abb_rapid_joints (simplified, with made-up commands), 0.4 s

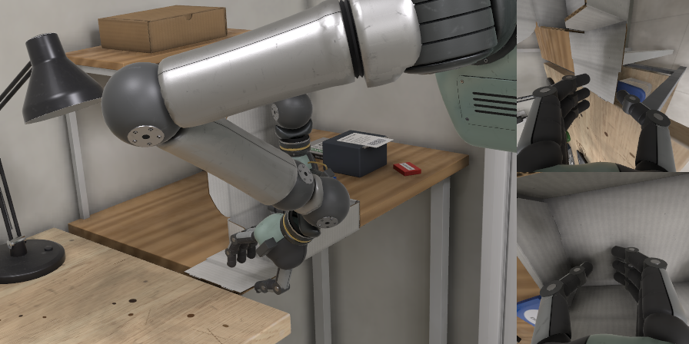R joints 87 16 -116 77 -66 0 67, 566 -118 22, 2 -7 -100, 7 100 -7, 29, tips 0 -24 145, 23 21 146, 0 22 147, -23 24 147. L joints 77 37 -131 123 -3 -74 122, 478 127 33, 72 -5 -69, -69 6 -72, 40, tips 0 30 145, 23 -28 146, 0 -27 146, -23 -28 146. Torso joints 876. Base. Camera -353 1012 616, 64 -70 -32, -75 -66 -6
T_ROB_R: MoveAbsJ [86.8,15.9,-115.9,77.4,-65.9,-0.2,66.6], v10, fine, tool0;
T_ROB_R: g_MoveTo 29.1;
T_ROB_R: Set_thumb [0.0,-24.5,145.0];
T_ROB_R: Set_index [23.0,21.3,146.3];
T_ROB_R: Set_middle [0.0,22.3,146.7];
T_ROB_R: Set_ring [-23.0,23.7,146.8];
T_ROB_L: MoveAbsJ [77.0,37.3,-131.4,123.0,-3.2,-73.6,121.5], v10, fine, tool0;
T_ROB_L: g_MoveTo 39.8;
T_ROB_L: Set_thumb [0.0,30.1,144.6];
T_ROB_L: Set_index [23.0,-27.5,146.3];
T_ROB_L: Set_middle [0.0,-27.4,146.4];
T_ROB_L: Set_ring [-23.0,-27.7,146.4];
Set_torso [875.8];
Set_base [0.0,0.0,0.0];

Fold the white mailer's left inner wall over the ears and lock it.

T_ROB_R: MoveAbsJ [86.2,15.5,-116.5,77.2,-65.5,-1.2,66.9], v10, fine, tool0;
T_ROB_R: g_MoveTo 37.0;
T_ROB_R: Set_thumb [0.0,-24.5,145.2];
T_ROB_R: Set_index [23.0,35.4,149.4];
T_ROB_R: Set_middle [0.0,30.4,147.8];
T_ROB_R: Set_ring [-23.0,23.4,146.8];
T_ROB_L: MoveAbsJ [68.8,38.2,-117.5,116.6,-15.2,-71.1,121.6], v150, fine, tool0;
T_ROB_L: g_MoveTo 40.5;
T_ROB_L: Set_thumb [0.0,30.2,144.5];
T_ROB_L: Set_index [23.0,-27.6,146.3];
T_ROB_L: Set_middle [0.0,-28.1,146.1];
T_ROB_L: Set_ring [-23.0,-27.8,146.3];
